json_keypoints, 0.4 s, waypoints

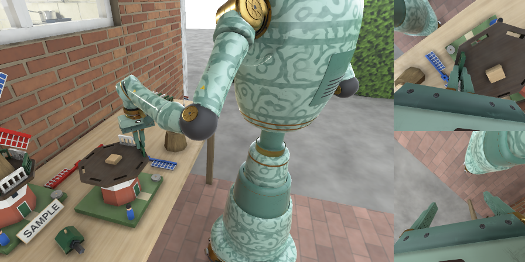R 133 -320 887, -1 0 -100, 0 100 0, 110. L 240 490 948, 1 -1 -100, 20 98 0, 7. Base. Camera -401 770 1402, 65 -56 -51, -65 -76 -1
{"right": {"points": [134.2, -320.5, 1007.3, 133.5, -384.9, 887.0, 133.2, -254.9, 887.6]}, "left": {"points": [239.2, 490.9, 1067.5, 242.6, 503.3, 947.5, 237.3, 477.0, 947.6]}, "base": [0.0, 0.0, 0.000]}

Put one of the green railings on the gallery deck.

{"right": {"points": [134.1, -320.5, 1007.3, 133.5, -384.9, 887.0, 133.1, -254.9, 887.6]}, "left": {"points": [239.9, 490.8, 1067.6, 244.5, 512.8, 947.5, 235.5, 467.8, 947.7]}, "base": [-0.2, 0.0, 0.000]}
